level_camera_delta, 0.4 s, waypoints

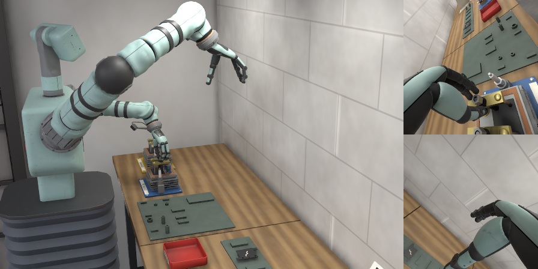R 60 291 1414, 0 100 0, 97 0 24, 81, tips 13 -10 103, 18 89 104, 3 90 105. L -192 732 1999, -1 100 1, -68 -2 73, 21, tips 13 -22 105, 21 -56 106, 5 -56 105. Base. Camera 1756, -1 30 95, 100 3 0

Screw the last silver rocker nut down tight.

R501500500 L500500498500398499501t500501500i500500500m500500500 B500500500
